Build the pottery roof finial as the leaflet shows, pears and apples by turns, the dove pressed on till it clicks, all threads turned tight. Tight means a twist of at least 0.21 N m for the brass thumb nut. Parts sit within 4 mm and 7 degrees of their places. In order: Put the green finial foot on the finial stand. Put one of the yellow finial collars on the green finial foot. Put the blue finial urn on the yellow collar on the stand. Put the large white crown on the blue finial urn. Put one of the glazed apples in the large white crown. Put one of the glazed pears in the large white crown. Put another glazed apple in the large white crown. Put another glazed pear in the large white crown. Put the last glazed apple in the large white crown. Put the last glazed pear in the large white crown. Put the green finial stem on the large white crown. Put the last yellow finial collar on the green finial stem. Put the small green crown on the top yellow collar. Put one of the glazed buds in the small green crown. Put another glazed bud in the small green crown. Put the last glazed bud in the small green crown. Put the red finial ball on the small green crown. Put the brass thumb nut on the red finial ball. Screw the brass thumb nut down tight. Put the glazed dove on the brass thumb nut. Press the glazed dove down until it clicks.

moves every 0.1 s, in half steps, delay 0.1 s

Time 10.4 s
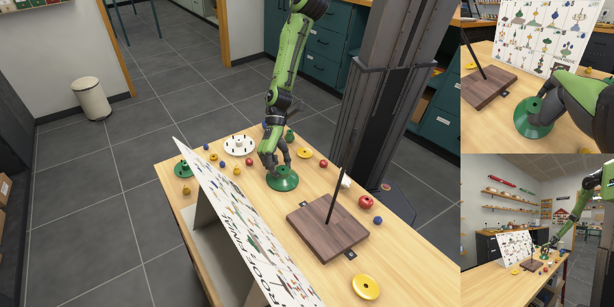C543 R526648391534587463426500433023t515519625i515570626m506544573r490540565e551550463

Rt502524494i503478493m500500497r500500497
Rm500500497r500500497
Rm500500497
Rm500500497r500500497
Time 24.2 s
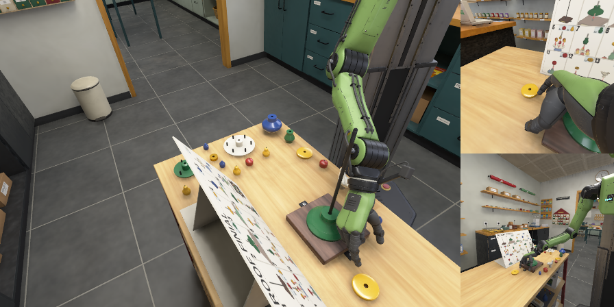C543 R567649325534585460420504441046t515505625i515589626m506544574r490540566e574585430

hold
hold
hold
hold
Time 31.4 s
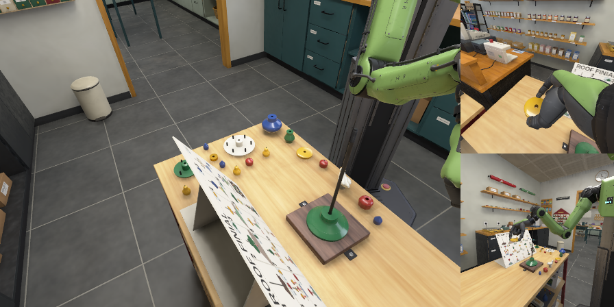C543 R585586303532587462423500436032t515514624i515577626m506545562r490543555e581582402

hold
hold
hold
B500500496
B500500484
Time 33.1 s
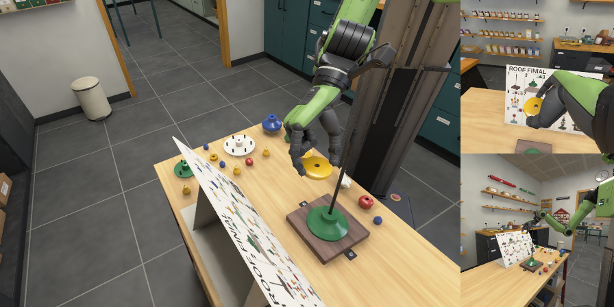C543 R531586335516587453405500468032t516514624i515577626m506545562r490543555e564582429

hold
hold
R507476505
R517450508
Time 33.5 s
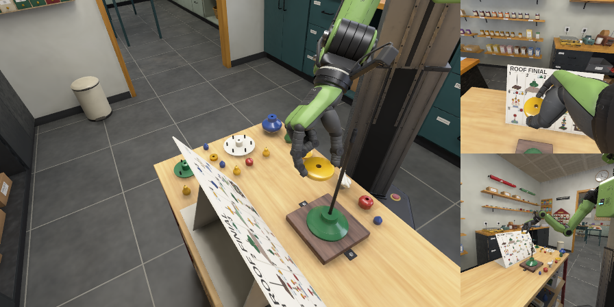C543 R532586335516587453405500468032t516514624i515577626m506545562r490543555e564582428

R530426514500498500500
R542420522500496500500
R556434538500494500500
R565458547502490500500
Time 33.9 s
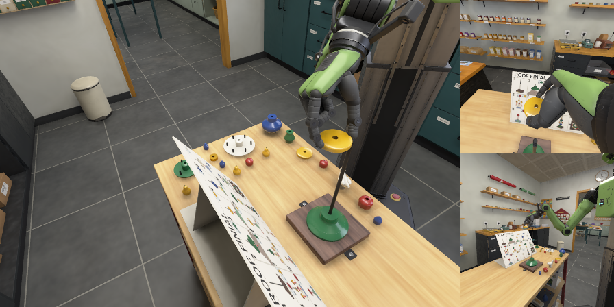C543 R539570339517586452406500466032t516514624i515577626m506545562r490543555e564580424

R557488542502490500500
R541510531500492500500
R522514515
R508506503
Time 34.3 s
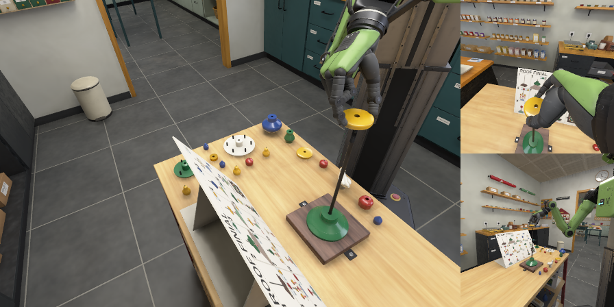C543 R549568347520586454408499460032t516514624i515577626m506545562r490543555e568583427

hold
Rt500511499
R502500500500500500500
hold
hold
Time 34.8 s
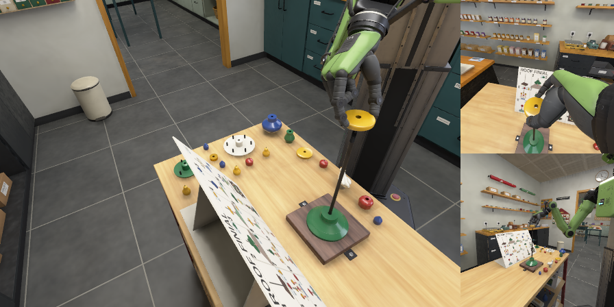C543 R550569347520586454408500460032t516514624i515577626m506545562r490543555e569584427

hold
hold
R502498500
hold
hold
R500500500
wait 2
R500502498500498502500
R500504498501496504500
R500508498501496504500
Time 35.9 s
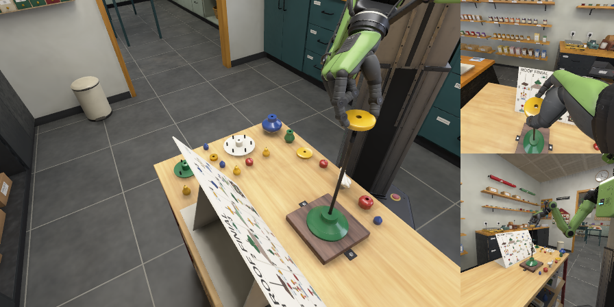C543 R550569347520586454409499459032t516514624i515577626m506545562r490543555e569584427

R502510498500496502500
R502512498
R500514498
R500516500
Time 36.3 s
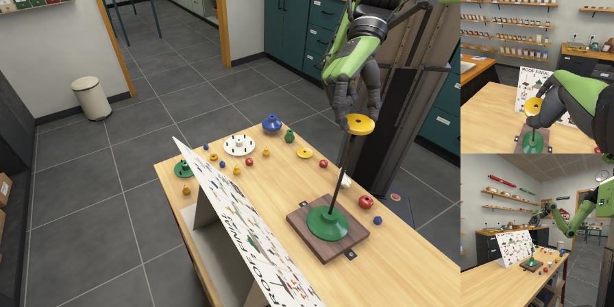C543 R550571346520587455410498457032t516514624i515577626m506545562r490543555e570585429

R500514500
R500508502
hold
hold
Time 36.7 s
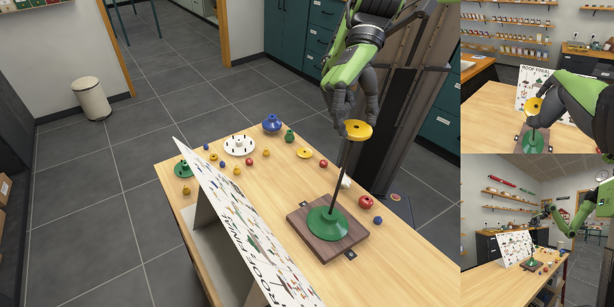C543 R550574346520587455410498457032t516514624i515577626m506545562r490543555e571586431

hold
R500524500500498500500
R500550500
R500572500500496500500
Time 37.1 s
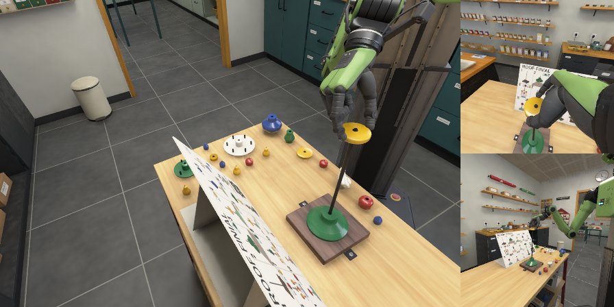C543 R550577346520587455410498456032t516514624i515577626m506545562r490543555e571586432

R500582500500496500500
R500590500500496500500
R500590500500496500500
R500590500498496500500
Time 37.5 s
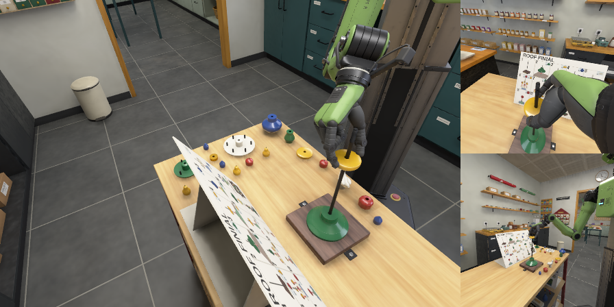C543 R549595346521587456411498454032t516514624i515577626m506545562r490543555e575590442

R500590500498496500500
R500592502500496500500
R500590502500496500500
R498588500500496500500
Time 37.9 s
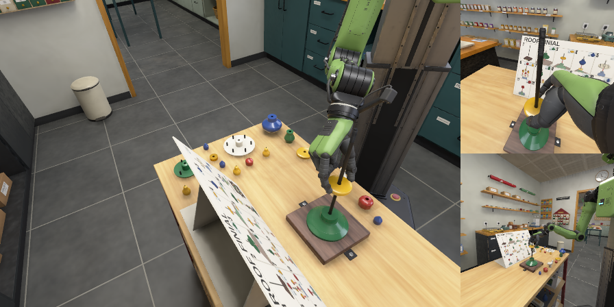C543 R550615346523587456413498451032t516514624i515577626m506545562r490543555e579592449

R498588500
R498578500500498500500
R498564502500498500500
R498544502
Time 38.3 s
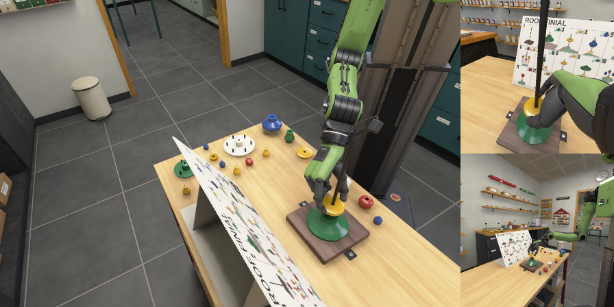C543 R550633346524587457414498449032t516514624i515577626m506545562r490543555e581593451

R500526500500498500500
R500512500
hold
R500502502500500500500
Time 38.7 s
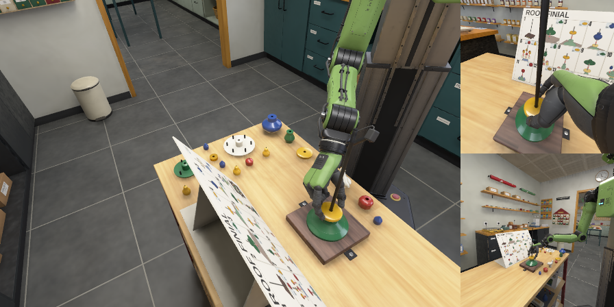C543 R550637346524587457414498448032t516515624i515577626m506545562r490543555e582593451

hold
Rt499508499i501492499
R498502500t499503500i500497500
Rt500499500i500501500
Rt500498500i500502500
Rt500497500i500503500
Rt500496500i500504500
Rt499493500i500507500m500499505r500498504
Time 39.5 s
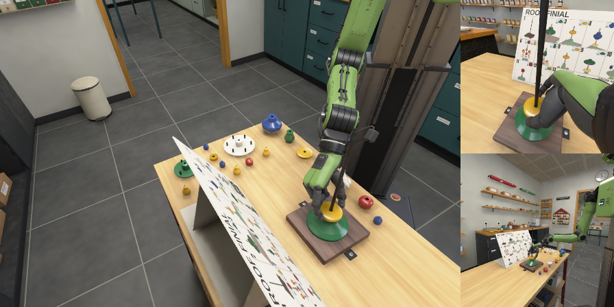C543 R550638346524587457414498448035t516512625i515580626m506545562r490543555e582593451

Rt499495500m500499506r500497506
Rm500501507r500497507
Rt499500500m500500506r500499506
Rm500500505r500500505
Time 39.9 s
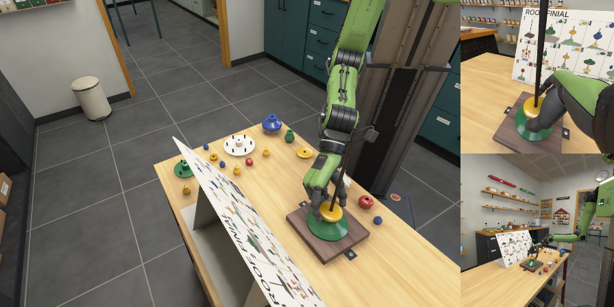C543 R549638346524587457414498448044t516506625i515586626m506544568r490540561e582593451

Rm500499504
hold
hold
R500496502
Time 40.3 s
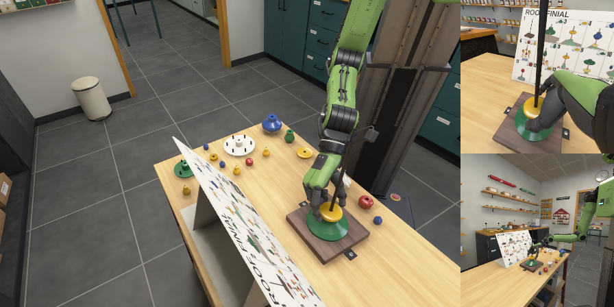C543 R549638346524587457414498448043t515507625i515586626m506544574r490540566e582593451

R495480511500502500500
R489464522498504500500
R485456536492504503500
R481458551485504506500
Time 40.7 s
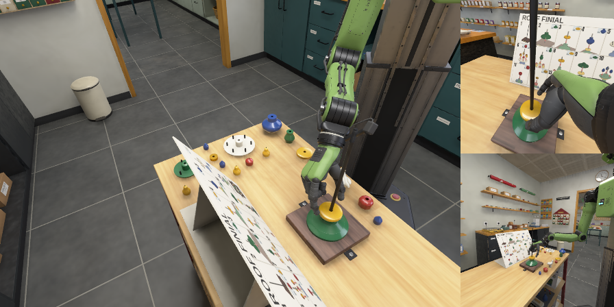C543 R548632349522587455413497450043t515507625i515586626m506544574r490540566e580593454

R478474574481502507500
R473494593481500507500
R470506601482496505500
R466512600486492502500
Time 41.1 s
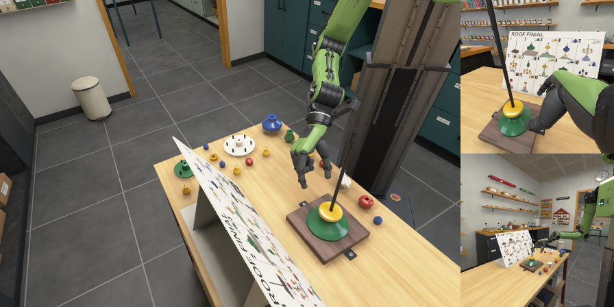C543 R542628366518581444413486452043t515507625i515586626m506544574r490540566e574590473

R464514598490490499500
R463516596493488495500
R461518596495484493500
R459516595497482490500
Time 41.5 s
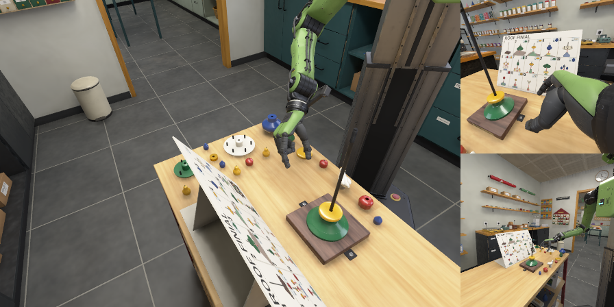C543 R535631387524577440417484446043t515507625i515586626m506544574r490540566e560576495

R457516595499482490500
R457514593500480488500
R457512593502480488500
R457508595503480490500
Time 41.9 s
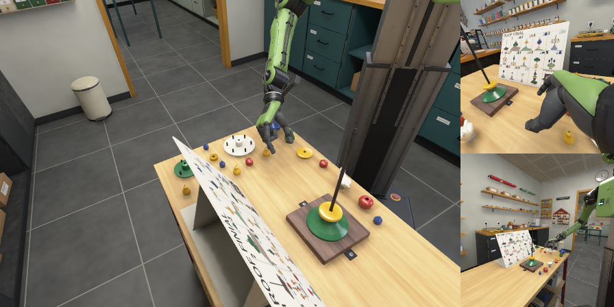C543 R526634407538574444425490435043t515507625i515586626m506544574r490540566e546559504

R461504596503482490500
R464500598503484490500
R467498598503484492500
R472496599503486493500
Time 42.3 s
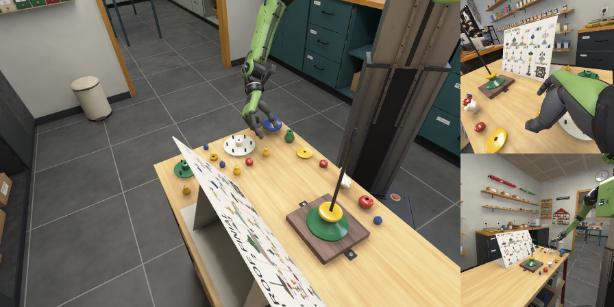C543 R518635428551571452434497425043t515507625i515586626m506544574r490540566e538548506

R476498600503490493500
R482500602503492495500
R490502602502494500500
R496506600502496502500
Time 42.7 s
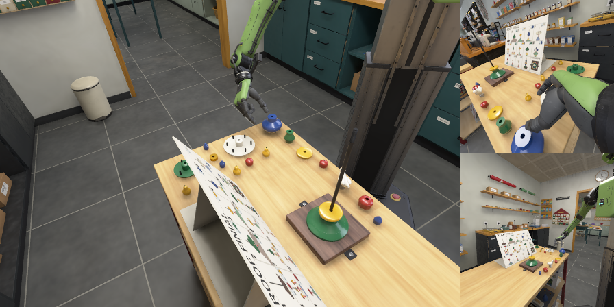C543 R513634453557570457440501420043t515507625i515586626m506544574r490540566e538544508

R499508581501498504500
R502506558501500504500
R502502530
hold
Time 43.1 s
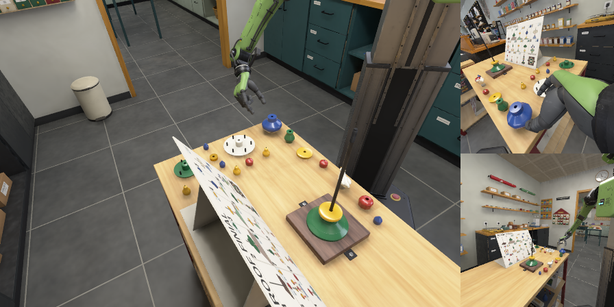C543 R513636466555572458440500420043t515507625i515586626m506544574r490540566e540545510

hold
hold
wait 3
R511502490500498500500t500504500i500496500
R521504481500496500500
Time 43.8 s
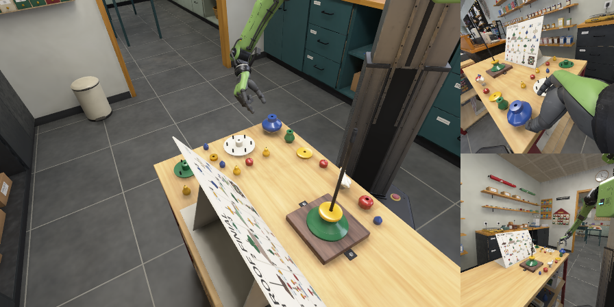C543 R513636467555572458440500420043t515507625i515586626m506544574r490540566e540545510

R529506474500496500500i500496500
R529508474t500503500i500496500
R527510476t500503500
R525514478500502500500t500503500
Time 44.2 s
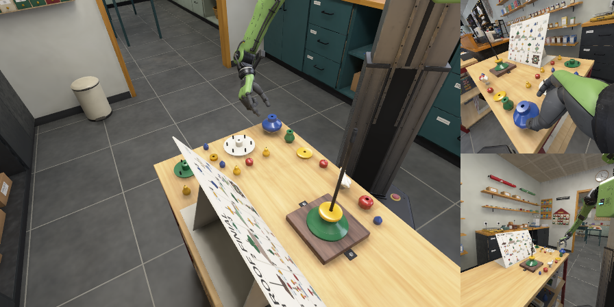C543 R518637462556572460442500419037t515511625i515582626m506544574r490540566e541544511

R523518480500506500500i500497500
R521520481500508500500t500506499i500492499m500500498r500500498
R520518485500508500500t500501500i500498500m500500501r500500501
R516516488500508500500i500502500m500500501r500500501
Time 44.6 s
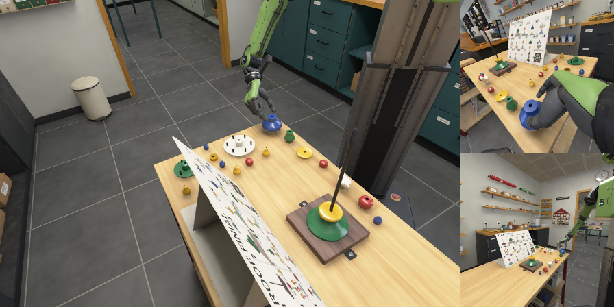C543 R523641457555572457439500421031t515514624i515577625m506544574r490540566e544546513

R509510495m500500501r500500501
hold
R500500500i500501500
hold
Rt500505500i500496500
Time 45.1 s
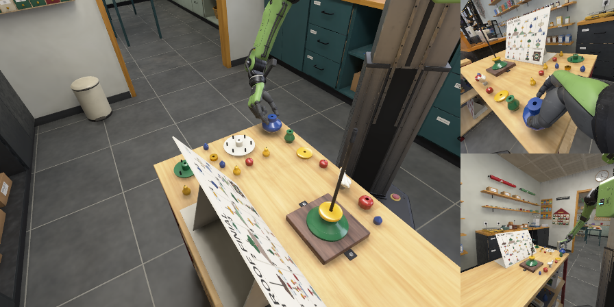C543 R526643456553572456436500423032t515514625i515579625m506544574r490540566e546548513

Ri500495500
Rt500505500i500495500
Rt500505500i500495500
Rt500505500i500495500
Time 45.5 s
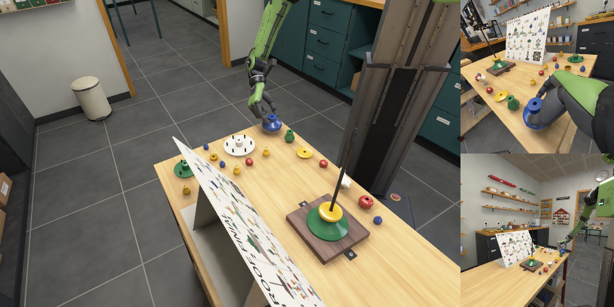C543 R526643456553572456436500423025t515519625i515574625m506543574r490540566e546548513

Rt500505500i500495500
Rt500505500i500495500
Rt500505500i500495500
R500500500t500502500i500499500
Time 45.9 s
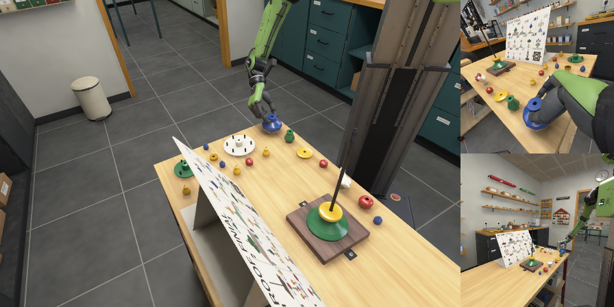C543 R526643456553572456436500423017t515525625i515569626m506543574r490540566e546548513

Rt501508498i501492498m500500499r500500499
Rt501516495i502484495m500500497r500500497
Rt502522493i503478493
R500498498m500500497r500500497
R500486498500492500500i503479493m500500497r500500497
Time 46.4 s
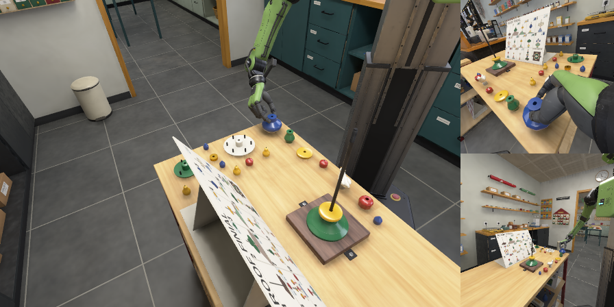C543 R526643456553572456436500423015t515526624i516568625m506543572r490540563e546548513

R500474498500486500500m500500497
R497468490502484498500m500500497r500500497
R493466479503488495500
R484470446503496493500m500500497r500501497
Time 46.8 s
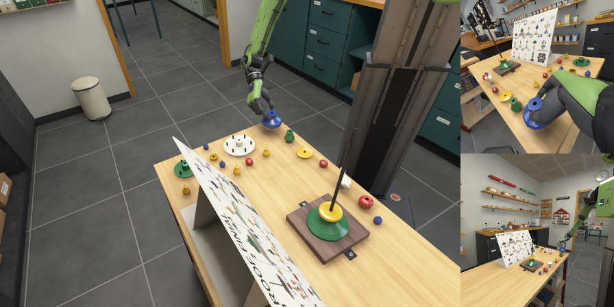C543 R525638454558572461443501418014t515526624i516568625m506544568r490540560e542544512

R480476414501504496500
R485478395502510498500m500500497r500501498
R497480393502514500500
R509480394500516500500t503521494m500501498r500501499
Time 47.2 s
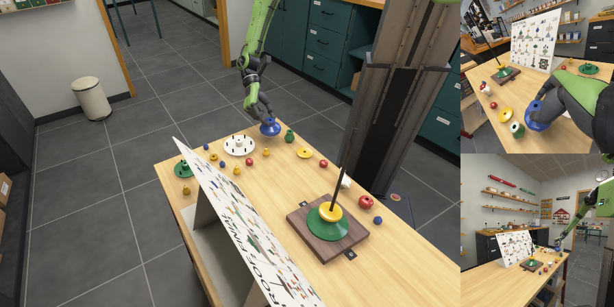C543 R522633436559571461441504420014t514527624i516567625m506544565r490541557e535541507

R518478396500518502500
R522474398500520502500
R526466399501522504500m500501499r500501499
R529458403499524504500
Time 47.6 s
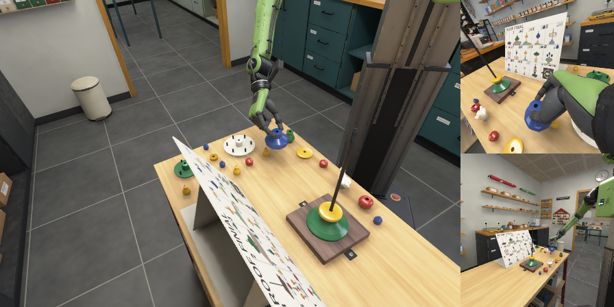C543 R525628414552571453430504429014t514527624i516567625m506545563r490542557e533542504

R531450407499526504500
R532442413499530504500
R531432419497532505500
R530424427495530507500
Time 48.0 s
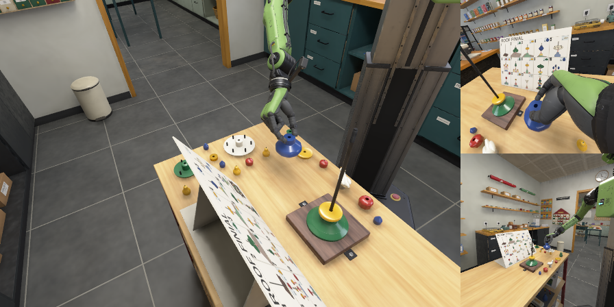C543 R531616394539572443417501444015t514527624i516567625m506545562r490543556e535548501

R529420433495530507500
R527414437495530507500
R526410442495528507500
R523408446497524505500
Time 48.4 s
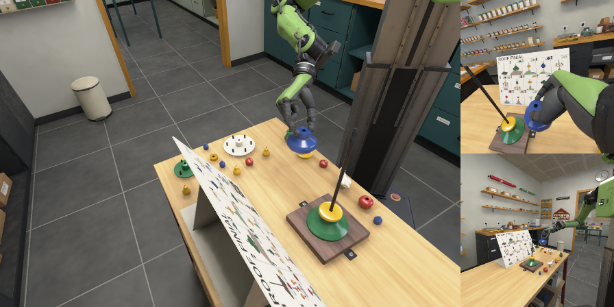C543 R537598380522572434407495464015t514527624i516567625m506545562r490543556e542561496

R519406447496522503500
R515404447498518502500t504521494
R513402448498514502500
R515404447500508500500
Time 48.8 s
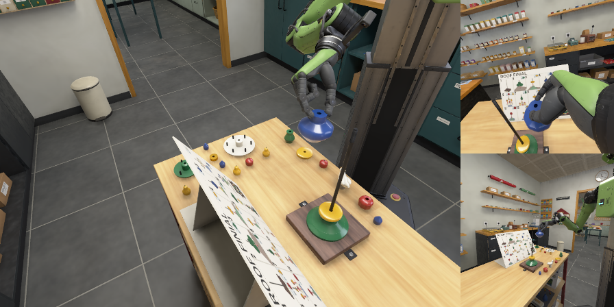C543 R540578368510571430403493478015t515527624i516567625m506545562r490543556e552579477

R518408445500504498500
R525420436501496494500
R532434429503490492500
R533462437503488492500
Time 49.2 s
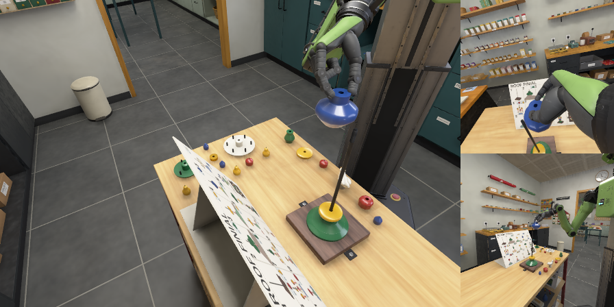C543 R545560355512571430402496479015t516527624i516567625m506545562r490543556e560585446

R528486454503488493500
R515498478
R503498495502498500500
hold
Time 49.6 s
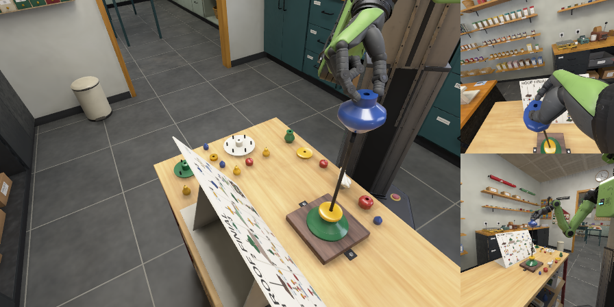C543 R550557347519572433404500473015t516527624i516567625m506545562r490543556e567584429

R500500500500500500500
hold
R501504496
R501508496498500498500
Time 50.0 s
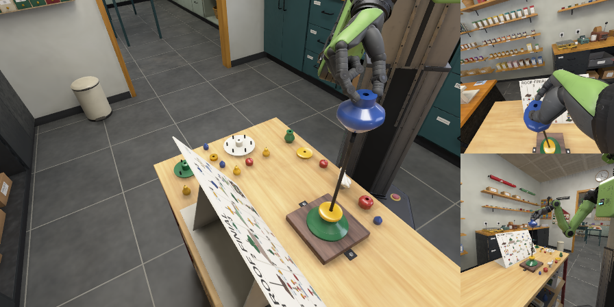C543 R550557347519572433404500472015t516527624i516567625m506545562r490543556e567584429

R500510498
R500512500
R500514500
R502512500
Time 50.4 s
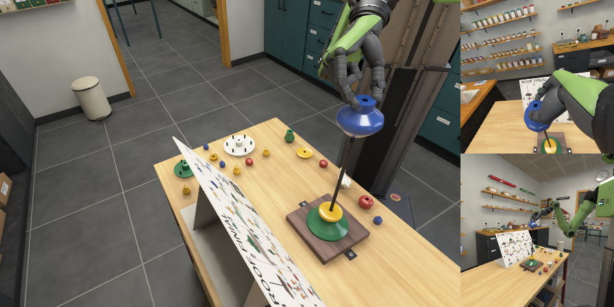C543 R549560346520571433404500472015t516527624i516567625m506545562r490543556e568585431

hold
hold
R500500500
hold
R500504500
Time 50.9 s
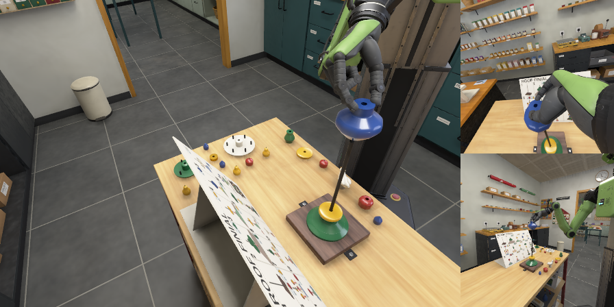C543 R550561346520571433404501472015t516527624i516567625m506545562r490543556e569585432

R500526500500498500500
R500552502
R500578502500496500500
R500592500500494500500
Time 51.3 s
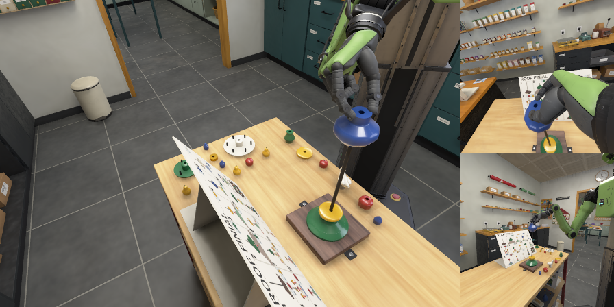C543 R549567346520571433404501472015t516527624i516567625m506545562r490543556e570587437

R500600500500494500500
R500600498500494500500
R500598500500494500500
R500598500
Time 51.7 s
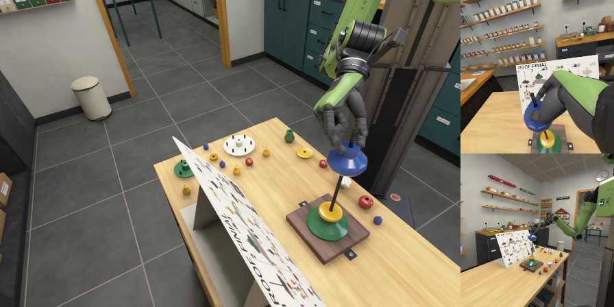C543 R550588347523572434405500468015t516526624i516567625m506545562r490543556e575591450

R498600498500496500500
R498596500500496500500
R500588500500496500500
R500576498
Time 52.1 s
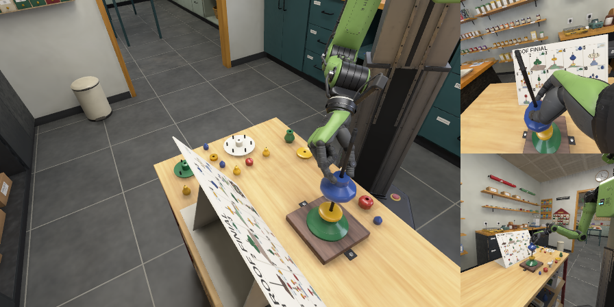C543 R550609347525572435407501464015t516526624i516567625m506545562r490543556e579592457

R500554500500498500500
R500532500
R500514500
hold
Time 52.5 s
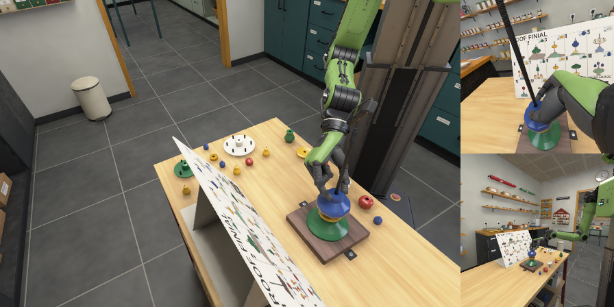C543 R550621347526571435407500463015t516526624i516567625m506545562r490543556e581593458

hold
Rt500516495i501485496
Rt500506499i500495499
Rt500499500i500501500
Rt500498500i500502500
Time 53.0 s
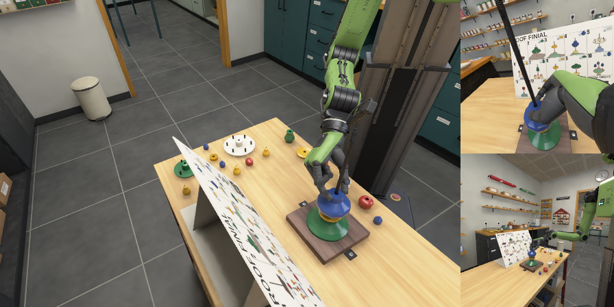C543 R550621347526571435407500462016t516526624i516567625m506545562r490543556e581593458

Rt500497500i500503500
Rt500496500i501504500
R498498500t499493500i500507500m500499505r500498504
Rt499495500i500504500m500498507r500499505
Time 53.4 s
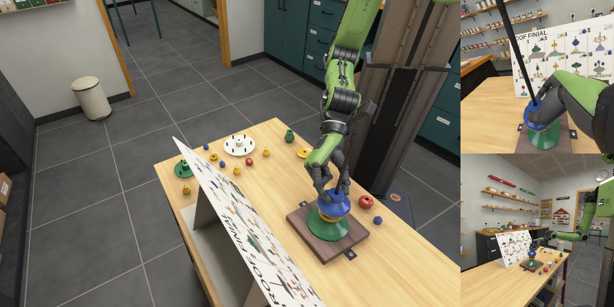C543 R550622347527572435407501463021t517522624i516571625m506545562r490543556e581593458

Ri499502500m500499508r500500506
Rm500500506r500499506
Rt499500500i499501500m500500505
R500500500r500498503
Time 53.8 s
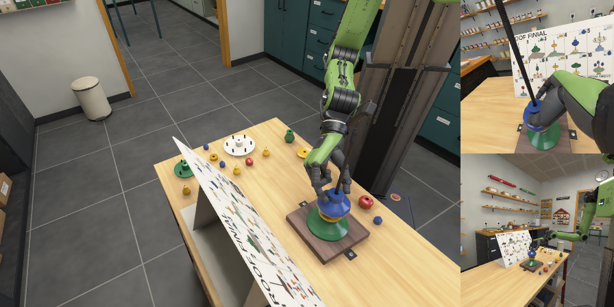C543 R549622347526572435407501463027t516518624i515575625m506544571r490542562e581593458

hold
Rr500500501
R498496502
R494482515500502500500
R488470532498504500500
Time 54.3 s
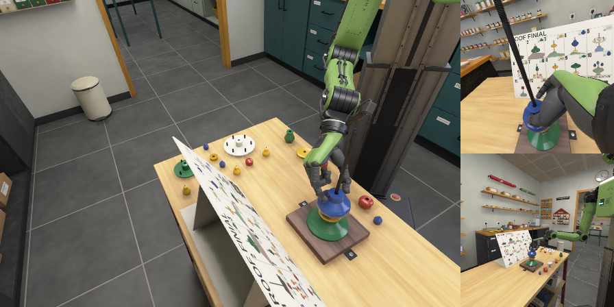C543 R549621347526572435407501463027t515518625i515576625m506543574r490540566e581593458

R479466551492504503500
R469472569488504504500
R459494581488502502500
R448518586488500500500
